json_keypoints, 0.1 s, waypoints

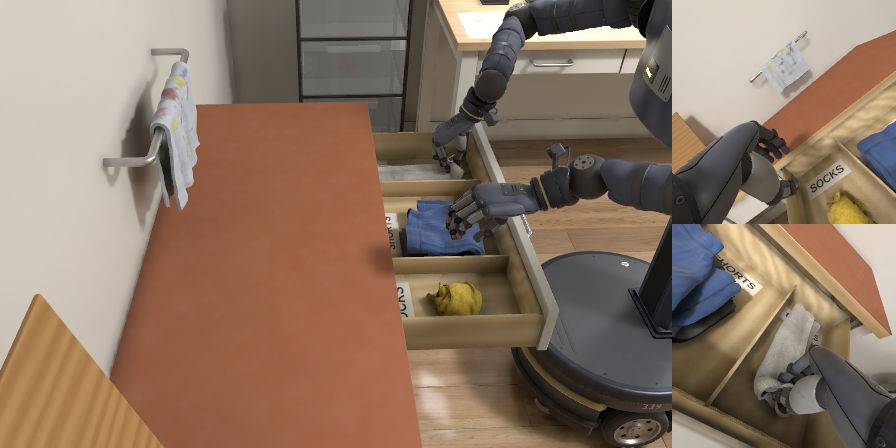R 489 -142 653, -17 0 -98, 98 0 -17, 0, tips 17 38 125, 22 54 127, 3 52 126, -13 50 122, -28 51 109. L 554 310 823, 42 -3 -91, -90 7 -42, 36, tips 15 -22 124, 21 -72 125, 4 -72 125, -12 -72 122, -28 -74 109. Base. Camera 806 1179 1550, -2 -77 -63, -100 2 0
{"right": {"points": [509.8, -142.6, 771.6, 479.3, -142.5, 655.1, 498.9, -142.4, 651.7], "thumb": [16.7, 38.1, 125.2], "index": [21.7, 54.3, 126.8], "middle": [2.6, 51.6, 126.1], "ring": [-12.6, 49.5, 121.9], "little": [-28.2, 51.1, 109.2]}, "left": {"points": [502.9, 313.2, 931.3, 528.4, 311.8, 810.8, 578.6, 307.7, 834.3], "thumb": [15.1, -21.6, 124.3], "index": [20.9, -72.1, 125.3], "middle": [4.3, -72.3, 125.0], "ring": [-12.4, -71.9, 122.0], "little": [-27.7, -73.9, 109.0]}, "base": [0.0, 0.0, 0.000]}

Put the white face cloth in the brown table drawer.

{"right": {"points": [515.2, -142.6, 768.4, 461.0, -142.5, 658.1, 512.4, -142.2, 645.5], "thumb": [14.6, 20.9, 123.2], "index": [20.5, 75.7, 125.7], "middle": [4.5, 71.2, 124.3], "ring": [-12.6, 66.5, 121.9], "little": [-28.2, 72.1, 109.2]}, "left": {"points": [503.1, 313.4, 931.2, 528.5, 311.8, 810.6, 578.8, 307.8, 834.2], "thumb": [14.9, -20.7, 124.3], "index": [20.5, -72.3, 125.4], "middle": [3.8, -72.5, 125.0], "little": [-27.7, -74.0, 109.0]}}
